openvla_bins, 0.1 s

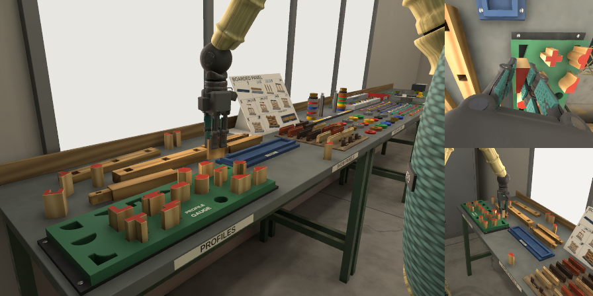R -20 -21 887, -1 96 30, 51 26 -82, 21. Base. Camera 354, 1 -96 -29

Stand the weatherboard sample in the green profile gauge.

133 137 134 128 127 128 25 128 128 128
